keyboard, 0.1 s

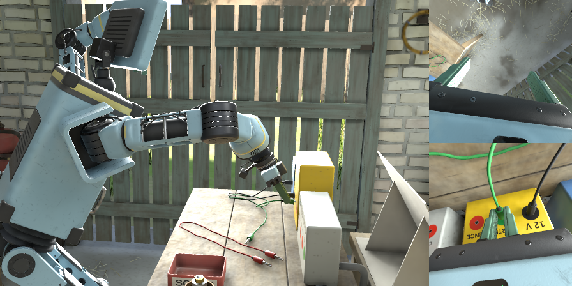R 233 514 1438, 52 85 -5, 10 0 99, 13. L -291 155 1906, 0 100 0, -40 0 92, 110. Base. Camera 588, 0 23 97, 100 -1 0

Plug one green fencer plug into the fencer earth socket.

R> d2 x13
